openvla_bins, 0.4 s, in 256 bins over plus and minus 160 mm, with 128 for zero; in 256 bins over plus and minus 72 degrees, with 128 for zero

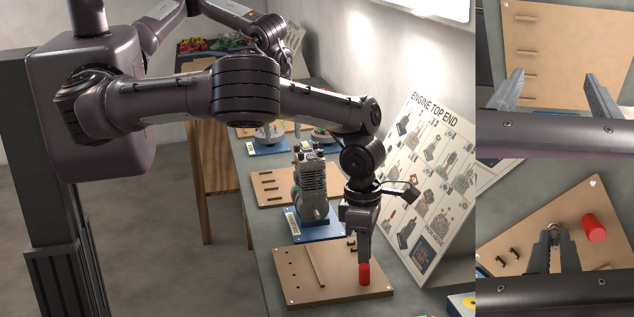R 246 188 1048, 10 92 37, -38 39 -84, 10. L 122 -63 1455, 11 92 37, 99 -13 4, 69. Base. Camera 630, -11 -92 -38

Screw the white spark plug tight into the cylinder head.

119 86 128 125 101 117 1 128 128 128 128 128 128 161 128 128 128
